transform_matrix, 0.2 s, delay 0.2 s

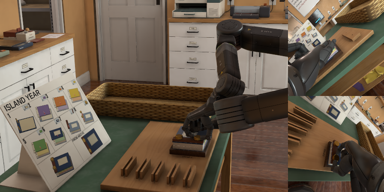R 438 -85 71, 0 1 -100, 91 -41 0, 11, tips 17 29 106, 19 64 108, 7 45 62, -10 42 56, -22 42 51. L 376 -178 22, 27 -10 -96, -90 32 -29, 30, tips 55 -104 75, 26 -143 97, 5 -154 102, -18 -145 97, -40 -123 85. Base. Camera 390 1337 667, 15 -94 -29, -99 -15 -3
right matrix: 0.412 0.911 0.004 0.438 0.911 -0.412 0.009 -0.085 0.010 0.000 -1.000 0.071; gripper: 0.011; thumb: 0.017 0.029 0.106; index: 0.019 0.064 0.108; middle: 0.007 0.045 0.062; ring: -0.010 0.042 0.056; little: -0.022 0.042 0.051
left matrix: -0.338 -0.901 0.272 0.376 -0.941 0.324 -0.096 -0.178 -0.002 -0.289 -0.957 0.022; gripper: 0.030; thumb: 0.055 -0.104 0.075; index: 0.026 -0.143 0.097; middle: 0.005 -0.154 0.102; ring: -0.018 -0.145 0.097; little: -0.040 -0.123 0.085
base: 0.000 0.000 0.000

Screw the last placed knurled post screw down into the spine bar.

right matrix: 0.941 0.338 0.000 0.437 0.338 -0.941 0.002 -0.085 0.001 -0.002 -1.000 0.071; gripper: 0.000; thumb: 0.018 0.039 0.101; index: 0.020 0.050 0.101; little: -0.021 0.042 0.051
left matrix: -0.340 -0.905 0.258 0.376 -0.940 0.327 -0.092 -0.179 -0.001 -0.274 -0.962 0.020; gripper: 0.026; thumb: 0.056 -0.104 0.075; middle: 0.005 -0.149 0.107
